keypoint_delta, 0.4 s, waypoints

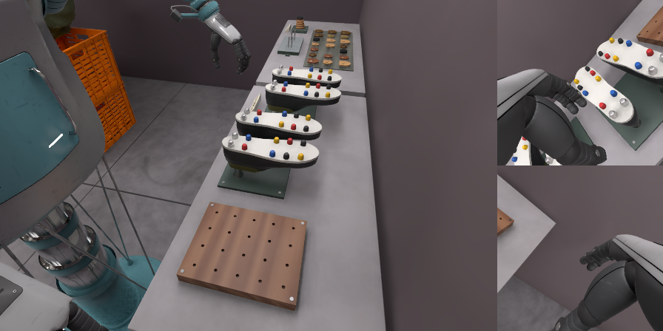R -200 346 96, 0 100 0, 94 0 -34, 96, tips 15 -12 123, 21 106 124, 4 106 125. L -62 346 801, 1 100 0, -91 1 41, 61, tips 15 -9 125, 24 -84 126, 6 -85 126. Base. Camera 586, -1 68 73, 100 1 0

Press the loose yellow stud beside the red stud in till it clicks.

R500500500 L498507502494499501504500501t500500500i500500500m500501500 B500500500
